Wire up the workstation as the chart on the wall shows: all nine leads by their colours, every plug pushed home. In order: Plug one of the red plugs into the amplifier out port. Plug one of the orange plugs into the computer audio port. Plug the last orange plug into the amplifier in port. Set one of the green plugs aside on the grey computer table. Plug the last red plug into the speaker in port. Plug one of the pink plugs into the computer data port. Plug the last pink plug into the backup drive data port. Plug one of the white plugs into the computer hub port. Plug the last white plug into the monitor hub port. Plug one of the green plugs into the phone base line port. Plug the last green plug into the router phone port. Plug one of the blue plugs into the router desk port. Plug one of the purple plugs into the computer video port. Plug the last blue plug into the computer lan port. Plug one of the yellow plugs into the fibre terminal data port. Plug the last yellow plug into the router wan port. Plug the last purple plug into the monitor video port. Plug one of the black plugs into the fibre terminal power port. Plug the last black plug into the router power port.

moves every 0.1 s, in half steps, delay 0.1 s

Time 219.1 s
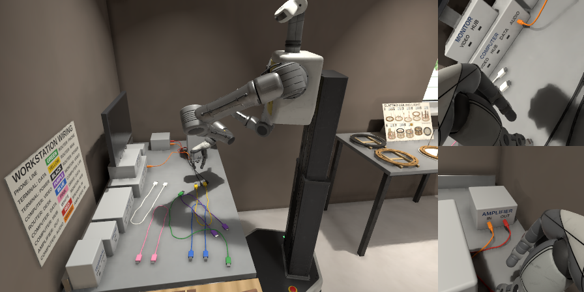C525 R475660655477590464417501556014t515530634i516572635m507547580r489543571e577636612 L477672549501596473600500501009t516466635i517428637m507453581r489457571e480583487

R494566500477540523500e537506476 L502516500502490502500
R494564500481536523500e525506473 L502516500502490502500
R494556500487530519500e515506475 L500514500502492500500
R496546502491524514500e507504482 L500510500502494500500
R498526498e501502488
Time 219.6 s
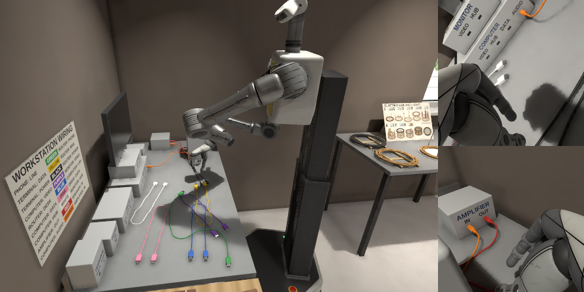C525 R470677656447575460441501580014t515530634i516572635m507547580r489543571e586637606 L477677550503597474599500511009t516466635i517428637m507453581r489457571e483588488

R502508498500504504500e500500494
Re498500498 L502498498
hold
R502500498500502500500
R504522498502506498500e500500502
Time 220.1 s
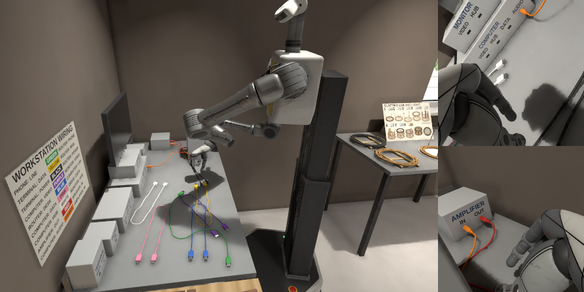C525 R470678656445574461442500582014t515530634i516572635m507547580r489543571e586637605 L477677550503597475599500511009t516466635i517428637m507453581r489457571e483588488

R504544496506508494500e502498508
R504550496e501498512
R502542498e496498508
R502532498e492500504
R502520498
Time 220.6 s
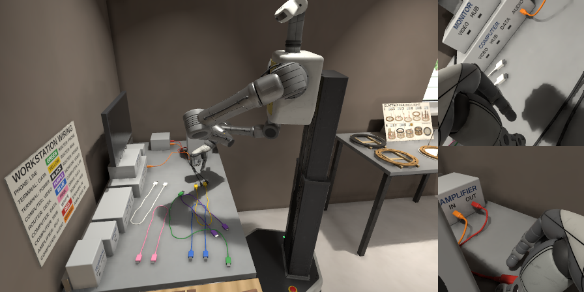C525 R471689656446577465445500584014t515530634i516572635m507547580r489543571e587637607 L477677550503597475599500511009t516466635i517428637m507453581r489457571e483588488

R502510498
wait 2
Rt500499500
Rt500501500i500498500
Rt501504500i500495500
hold
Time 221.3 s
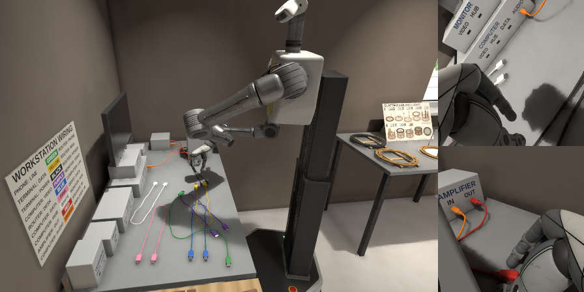C525 R471691655446577465445500584013t515530634i516572635m507547580r489543571e586637607 L477677550503597475599500511009t516466635i517428637m507453581r489457571e483588488

Ri500495500
Rt501504500i501495500
Rt501504500i501495500
Rt501505500i501495500
Rt501505500i500495500
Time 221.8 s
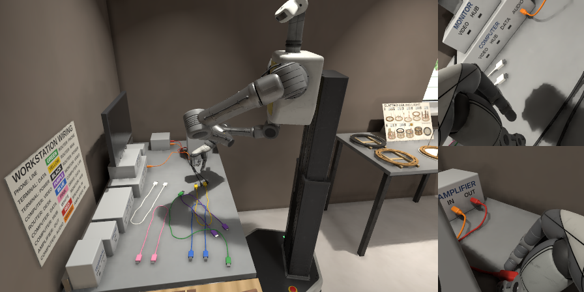C525 R471691655446577465445500584005t516534634i517563636m507547580r489543571e586637607 L477677550503597475599500511009t516466635i517428637m507453581r489457571e483588488

Rt501505500i500495500
Rt500505498i500495498
Rt502515495i503486494m500500498r500501498
Rt503525490i505477489m500500496r500500497
R502498500t503528489i505475488r500500497
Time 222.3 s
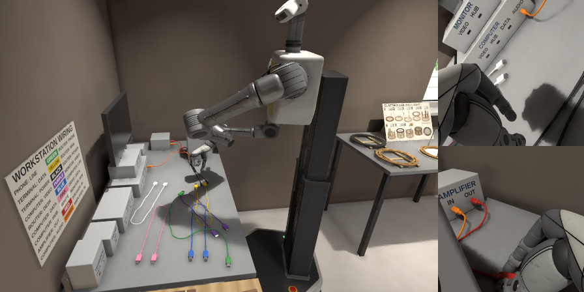C525 R471691655446577465445500584001t516536634i518560635m507547579r489544571e586637607 L477677550503597475599500511009t516466635i517428637m507453581r489457571e483588488

Rt503527489m500500497r500500497
Rt502523491i504479490m500500497r500500497
Rt501515495i503486494m500500497r500500497
Rt501511497i502489496m500500497r500500497
Rt501511497m500500497r500501497
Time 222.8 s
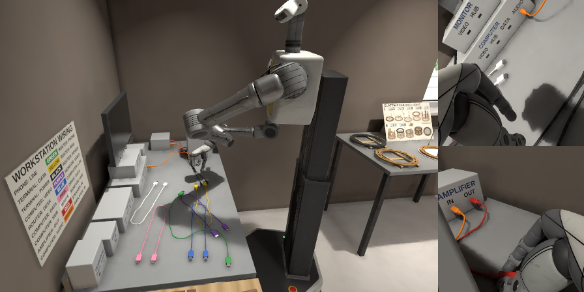C525 R471691656446577465445500584000t516537634i519560635m507547574r489544566e586637607 L477677550503597475599500511009t516466635i517428637m507453581r489457571e483588488

Rt501511497m500500497r500501497 L502502498500498500500
Rt501512497m500500497 L500516498500482500500
Rt501512497m500501497r500501498 L500530498500468500500
Rt501512497 L502532498500466500500e525530523
Rt501512496r500501499 L500528498500472502500
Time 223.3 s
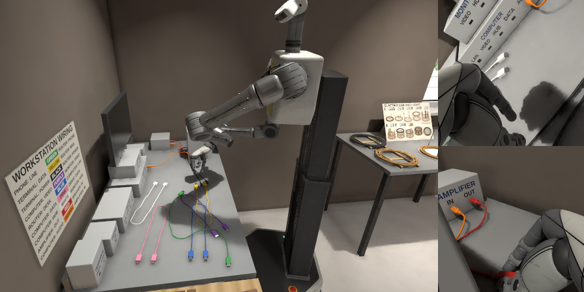C525 R471691656446577465445500584001t516537634i518560635m507548569r489545561e586637607 L477681550507597475597499523009t516466635i517428637m507453581r489457571e486592490

Rt501512496r500501499 L502530498500484502500
Rt501512496 L502536498
Rt501511496 L502532498500500500500
Rt501511496 L500520498
Rt501511497 L502510498
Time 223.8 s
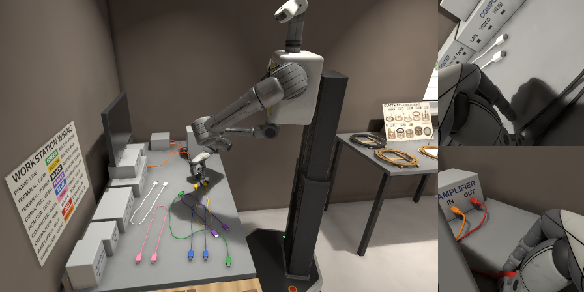C525 R471691656446577465445500584001t516537634i518560635m507548568r489546560e586637607 L477690550510596476593500536009t516466635i517428637m507453581r489457571e491598494

Rt501512497 Li500501500
Rt501512497 Li500501500
R500498498t501512497 Li500502500
Rt501512496 Lt500498500i500503500
Rt501512496 L504504498t501494500i501505500
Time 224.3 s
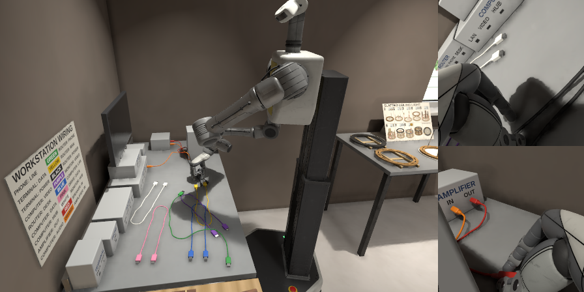C525 R471691656446577465445500584001t516537634i518560635m507548568r489546560e586637607 L477691550509597476593501536008t516466635i516429637m507453581r489457571e492599494

Rt501512496 L504506498i501505500
Rt501512497 Lt501495500i501506500
Rt501511497 Lt501495500i501506500
Rt501511497 Lt501495500i502509500
Rt501512496 L506508498t501495500i502511499
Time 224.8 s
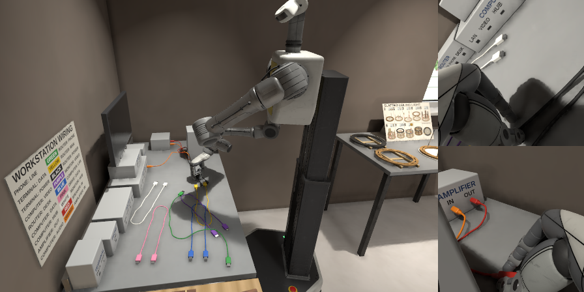C525 R471691656446577465445500584001t516537634i518560635m507548568r489546560e586637607 L476691550508597475593501536000t517458635i516431638m507453581r489457571e492599494

Rt501512496 Lt501495500i502513498
Rt501512496 Lt501495500
Rt501511496 Lt501492497i502514496m500500498r500500499
Rt501511497 Lt503485494i504522492m500500496r500500497
Rt501512497 Lt504480491i505528489
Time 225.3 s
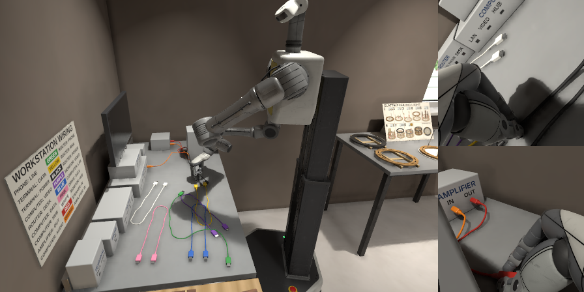C525 R471691656446577465445500584001t516537634i518560635m507548568r489546560e586637607 L476691550509597476593501536000t518453635i517438637m507453580r489457571e492599494

Rt501512497 Lm500500496r500500497
Rt501512496 Lm500500497r500500497
Rt501512496 Lm500500497r500500497
Rt501512496 Lt502481492m500500497r500500497
Rt501512497 Lt502480492m500500497r500499497
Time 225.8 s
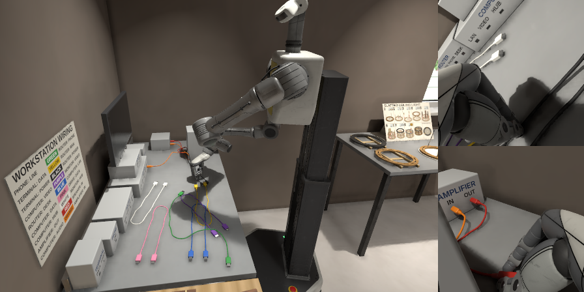C525 R471691656446577465445500584001t516537634i518560635m507548568r489546560e586637607 L477691550509597476593501536000t518452634i518444636m507453574r489457566e492599494

Rt501512497 L504504498t502480492m500500497r500499497
Rt501512497 L504494498500508500500t502480492m500500497
Rt501512496 L504482498500516500500t502480492m500499497r500499498
Rt501513495i502487495 L504466498500522500500t502482493i504521492e475470487
Rt501516494i502484494 L502452498500524500500t501484494i503519493m500499498r500499499e467460486
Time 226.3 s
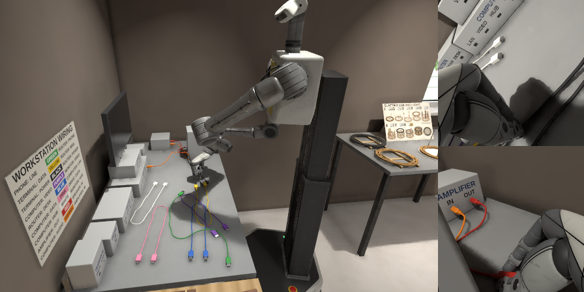C525 R471691656446577465445500584001t516537634i518560635m507548568r489546560e586637607 L477690550508597475595500531000t518453635i518443636m507453569r489456562e490597493

Rt501512497i502488496 L500442502500522500500t502482493i504521492m500499499r500498499e467456486
Rt501511497i502488496 L498438502500518498500t502480491i502523490
Rt501511497 L498442508498514498500t500501500i495501500m500500502r500500501
Rt500511496 L497450510496510500500t500497499i499503499m500501506r500502505
Rt500511496 L497462512496508500500t501489496i502512496m500501506r500502505
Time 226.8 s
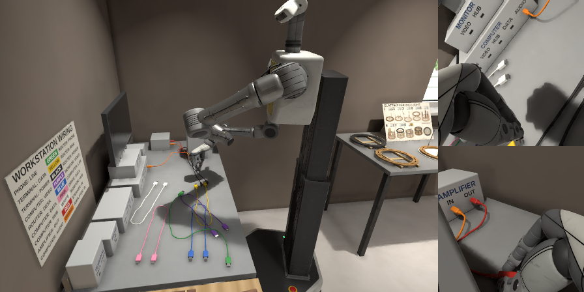C525 R471691656446577465445500584001t516537634i518560636m507548568r489546560e586637607 L476675551503596474599500512000t518455635i518444636m507452568r489453560e482587489

Rt500511496 L499470510t501490497i502511497m500500499r500499499
Rt501512496 L500484504t501497499i501504499m500500498r500499498
Rt501512497 L500494500t500498499i500502500m500500501r500501501
Rt501512497 Li500501500m500501506r500502505
Rt501512497 Lt501496498i501503499r500501505
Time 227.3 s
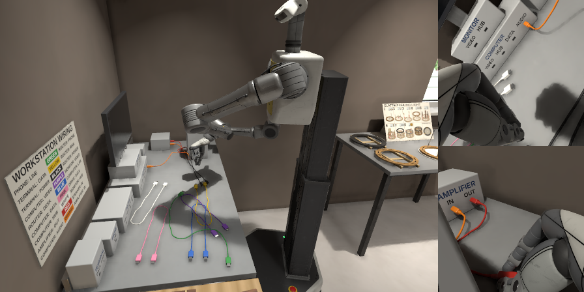C525 R471691656446577465445500584001t516537634i518560636m507548568r489546560e586637607 L475669553502596472600500508000t517456635i518444636m507453571r489455563e481583490

Rt501512496 Lt501495498
Rt501511496 Lt501494498i501505498
Rt501511496 Lt501495498m500500499r500500499
Rt501511496 Lt500499499i499501499m499500500r500501500
Rt501511497 Lt499507500i499493501m499500503r500501502
